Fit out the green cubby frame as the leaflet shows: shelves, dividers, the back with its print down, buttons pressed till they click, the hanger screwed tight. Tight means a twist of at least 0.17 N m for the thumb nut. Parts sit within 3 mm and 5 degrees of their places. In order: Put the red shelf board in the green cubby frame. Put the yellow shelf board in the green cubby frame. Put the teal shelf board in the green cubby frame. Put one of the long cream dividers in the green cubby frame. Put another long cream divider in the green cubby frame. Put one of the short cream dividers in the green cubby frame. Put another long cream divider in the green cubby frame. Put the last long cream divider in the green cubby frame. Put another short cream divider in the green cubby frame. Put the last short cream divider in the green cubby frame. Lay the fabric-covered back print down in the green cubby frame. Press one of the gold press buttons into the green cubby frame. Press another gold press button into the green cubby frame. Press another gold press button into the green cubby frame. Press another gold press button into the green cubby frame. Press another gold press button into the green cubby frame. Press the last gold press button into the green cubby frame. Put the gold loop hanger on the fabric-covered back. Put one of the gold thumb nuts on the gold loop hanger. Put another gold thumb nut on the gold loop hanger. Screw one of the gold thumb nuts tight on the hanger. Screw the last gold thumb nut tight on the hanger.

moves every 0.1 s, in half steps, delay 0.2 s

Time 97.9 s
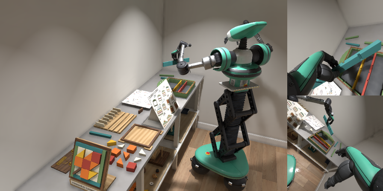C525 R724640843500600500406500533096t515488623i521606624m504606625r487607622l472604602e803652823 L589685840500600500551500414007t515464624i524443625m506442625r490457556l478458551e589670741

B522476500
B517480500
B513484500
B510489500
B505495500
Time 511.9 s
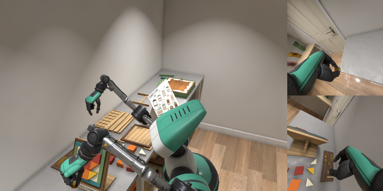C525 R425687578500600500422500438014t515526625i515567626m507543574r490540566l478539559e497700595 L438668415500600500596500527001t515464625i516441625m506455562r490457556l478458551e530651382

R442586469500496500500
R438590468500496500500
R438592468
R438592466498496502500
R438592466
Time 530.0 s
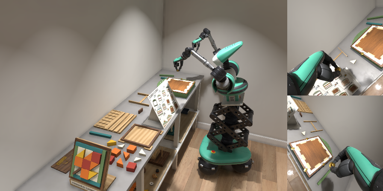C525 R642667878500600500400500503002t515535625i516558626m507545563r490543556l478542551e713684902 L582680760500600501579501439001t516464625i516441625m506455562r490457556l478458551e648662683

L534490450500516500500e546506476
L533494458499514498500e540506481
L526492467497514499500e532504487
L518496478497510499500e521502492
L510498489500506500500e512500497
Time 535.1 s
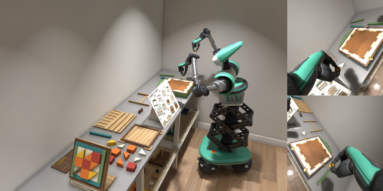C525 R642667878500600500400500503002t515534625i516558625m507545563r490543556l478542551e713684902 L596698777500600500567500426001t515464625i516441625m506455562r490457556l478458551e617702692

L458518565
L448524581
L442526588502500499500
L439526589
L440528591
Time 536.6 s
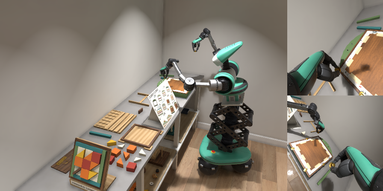C525 R642667878500600500400500503002t515534625i516558626m507545562r490543556l478542551e712685902 L558727832501600499567499425001t515464625i516441625m506455562r490457556l478458551e605708739

L463568553503498501500
L475564536
L486550518
L495534507
L497516499501500502500
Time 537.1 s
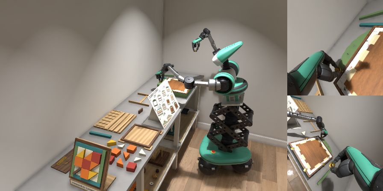C525 R642667878500600500400500503002t515534625i516558626m507545562r490543556l478542551e712685902 L550744846501600500567499426001t515464625i516441625m506455562r490457556l478458551e608711756

L500506500
hold
hold
hold
L502508499e500498496
L502518499
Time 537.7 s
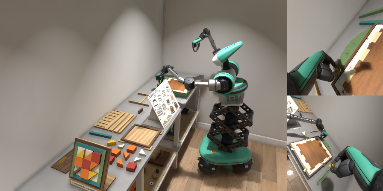C525 R642667878500600500400500503002t515534625i516558626m507545562r490543556l478542551e712685902 L549747846500600500567500426001t515464625i516441625m506455562r490457556l478458551e609714757

L501524497
L499524498
L498514501
hold
L502502499
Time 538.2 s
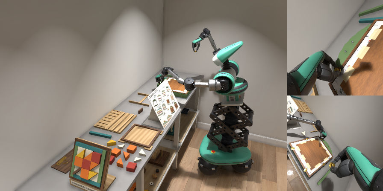C525 R642667878500600500400500503002t515534625i516558626m507545562r490543556l478542551e713684903 L549752846500600500567500426001t515464625i516441625m506455562r490457556l478458551e609715756

L502504499
L501506497
L500506500
hold
hold
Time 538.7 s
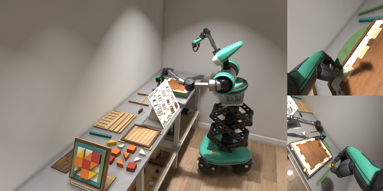C525 R642667878500600500400500503002t515534625i516558626m507545562r490543556l478542551e713684903 L549754846500600500567500426001t515464625i516441625m506455562r490457556l478458551e609716756

hold
L500502500
L500506500
L500510500
L500514500498500501500
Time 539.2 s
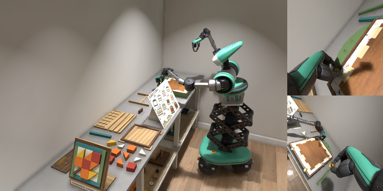C525 R642667878500600500400500503002t515534625i516558626m507545562r490543556l478542551e713684902 L549754846500600500567500426002t515465625i516441625m506455562r490457556l478458551e609716756

L499516498
L499518498
L499518498
hold
hold
L498502501500500500500
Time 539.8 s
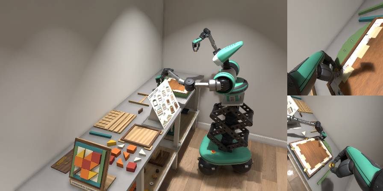C525 R643667877500600500400500503002t515534625i516558626m507545562r490543556l478542551e713684903 L549754846499600501567501426002t515465625i516442625m506455562r490457556l478458551e609716756

hold
hold
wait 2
L500500500
hold
hold
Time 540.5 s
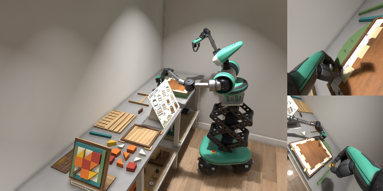C525 R643667878500600500400500503002t515534625i516558626m507545562r490543556l478542551e713684902 L549754846499600501567501426002t515466625i516443625m506455562r490457556l478458551e609717756

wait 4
Lt502487496i502509497
Lt501489496i501508497
R495506503 L500506500t500495499i500504499
R485516505 L502514499499500498500t500501500i499500500
R465536510497500499500 L501516497t500501500i500499500
R448554516 L501514497t500502500i500498500
R433568521496500500500t503512496 L499512498t500502500i500497500
R426574522 L499508498t500504500i499495500
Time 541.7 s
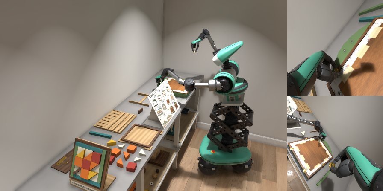C525 R640670878500600500400500503002t515534625i516558626m507545562r490543556l478542551e712686903 L549754846499600501567501426004t515467625i516442625m506455562r490457556l478458551e609717756

R426576522496500500500 L502506499t500508500i499490501m500501505r500502504l501502503
R426576522 L502502499i499488501m500501504r500501503l500501503
R426576522496502500500 L500488500t500505500i500494501m500501507r500502506l501502505
R425576520e474522497 L499470498t500503500i500498501r500501504l500501503
R426576522496500502500e476520496 L506444495t500500499i500502500m500499504r500500504
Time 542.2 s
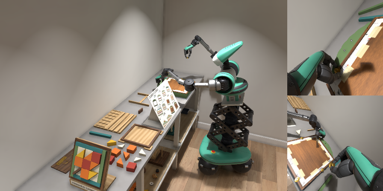C525 R622689884501600496400501503002t516534624i516558626m507545562r490543556l478542551e708694904 L549755846500600500567501426013t515473625i515433625m506456566r490458559l478459553e609717756

R428574521496500502500 L515426486t500499500m500500502r500500502l500500502
R428574521 L527416474500504500500t500498500m500500502r500500502
R425576520498500501500t500512496 L539414461500506500500m500500502r500500502
R425576520496500500500 L549416450499508498500m500500502r500500502l500500502
R425576520 L554414445499510498500m500500502e487474442
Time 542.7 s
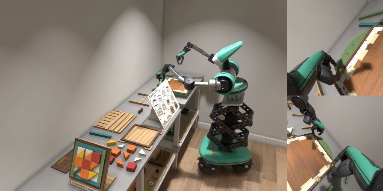C525 R603708889502600493400502503002t516534624i516558626m507545562r490543556l478542551e700700902 L552741844499600501566501425015t515474624i515432625m506456572r490459564l478460558e607712752

R426574522496502502500 L555416443497510499500r500501501l501500501
R426576522 L554416441497510499500
R430576520496502502500 L545422432499508498500
R434574519 L533428422499508498500
R447568514498500501500 L522436412499506498500
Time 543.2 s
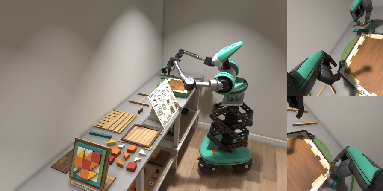C525 R584728895503599490400503503002t515534624i516558626m507545562r490543556l478542551e687706896 L565720831499600500561501420014t515473624i515433625m507457574r490460566l479460559e605707738

R467562509 L514440404499506498500
R485548505 L510442400499506498500e508482434
R495532503 L510440400499506498500e511480435
R498516501e504502503 L510440402499506498500
L510444400499506498500
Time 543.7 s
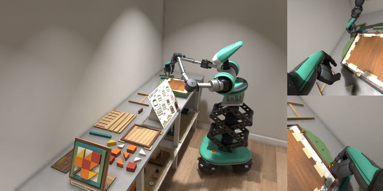C525 R573745898503599488400503503002t515534624i516558626m507545562r490543556l478542551e677711889 L570704809499600500556501417014t515473624i515433625m507457574r490460566l479460559e606703722

R500496500 L509442403499506498500
L509446407499506498500
L507456426499506498500
L503470447
L502484472
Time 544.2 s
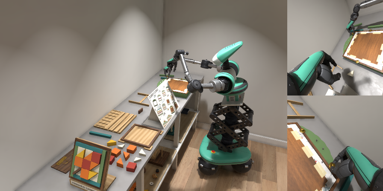C525 R573747898502599488400503503002t515534624i516558626m507545562r490543556l478542551e677711889 L573689784500600501552501415014t515473624i515433625m507457574r490460566l479460559e610699708

hold
hold
hold
R501508497507500501500
R499516494512500503500
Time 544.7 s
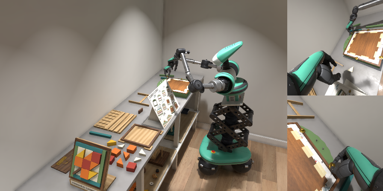C525 R573747898502599488400503503002t515534624i516558626m507545562r490543556l478542551e677711889 L573685777500600500551500414014t515473624i515433625m507457574r490460566l479460559e611698705

R498522492515500504500
R499520494515500504500
R500514496
R501506497505500502500
R501502497
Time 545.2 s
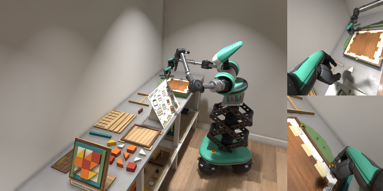C525 R572751897500600498400500504002t515534624i516558626m507545562r490543556l478542551e679713891 L573685777500600500551500414014t515473624i515433625m507457574r490460566l479460559e611698705

R502506499
R500506500
R500506500
hold
hold
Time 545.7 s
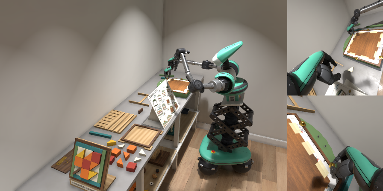C525 R572753897499600500400499504002t515534624i516558626m507545562r490543556l478542551e680714891 L573685777500600500551500414014t515473624i515433625m507457574r490460566l479460559e611698705

hold
R500502500
R500506500
R500510500
R502512499
R500516500
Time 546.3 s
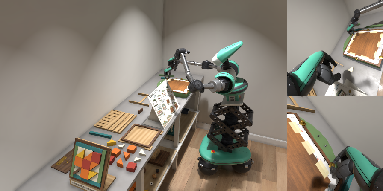C525 R572754897499600500400499504002t515534624i516557626m507545562r490543556l478542551e680714891 L573685777500600500551500414014t515473624i515433625m507457574r490460566l479460559e611698705

R500520500499500498500 L498500501
hold
hold
Lt500501500i500499500
Lt499509502i499489502
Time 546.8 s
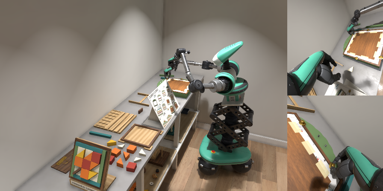C525 R572754897499600500400499504002t515534624i516557626m507545562r490543556l478542551e680715891 L574685777500600500551500414014t515473624i515433625m507457574r490460566l479460559e611698705

Lt499523502i499476502
Lt500532499i500471499
Lt501529497i501475496
hold
hold
hold
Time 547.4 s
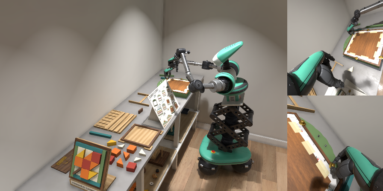C525 R572754897499600500400499504002t515534624i516557626m507545562r490543556l478542551e680715891 L574685777500600500551500414061t515505625i515401626m507456574r490460566l479460559e611698705

Li500499500
hold
hold
hold
R498502501500500500500
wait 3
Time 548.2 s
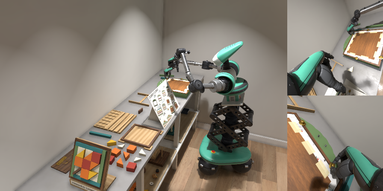C525 R572754897499600500400499504002t515534624i516557626m507545562r490543556l478542551e680715891 L574685777500600500551500414072t516512623i515394624m507456574r490460566l479460559e611698705

hold
R500500500
hold
Rt502513497
hold
Rt502511498i502491497 Lt500493502i500502501
R500508500t501504499i501496499 Lt500488502i500507502
R502516499499500498500t500499500i500501500 Lt500485500i500511501
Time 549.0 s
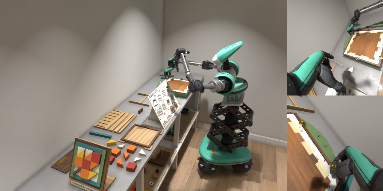C525 R572754897499600500400499504002t515533625i516557626m507545562r490543556l478542551e680715891 L573685777500600500551500414072t516512623i515394624m507456574r490460566l479460559e611698705

R502518499 Lt500489497i500512501
Rt500498500i499502500 Lt499492492i499511494
Rt500497500i499503500 Lt500490486i500512487
Rt500494500i499507500m500500501r500500501l500500501 Lt500490485i501512483
Rt500491499i499512500m500499505r500500503l501498503 Lt501489490i501510489
